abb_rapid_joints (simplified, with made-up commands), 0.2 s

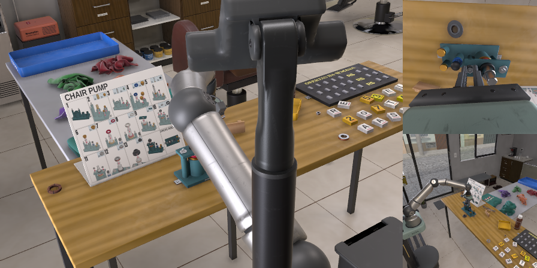R joints -11 52 -51 69 39 75 136, 651 -166 117, 0 0 -100, -12 99 0, 13. Torso joints 505. Base. Camera -425 437 861, 76 -41 -51, -51 -86 -6
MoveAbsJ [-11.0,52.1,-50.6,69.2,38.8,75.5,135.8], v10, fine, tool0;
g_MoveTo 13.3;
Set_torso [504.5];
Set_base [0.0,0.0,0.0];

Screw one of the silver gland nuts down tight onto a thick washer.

MoveAbsJ [-11.1,52.1,-50.5,69.1,38.7,75.5,135.5], v10, fine, tool0;
g_MoveTo 28.3;
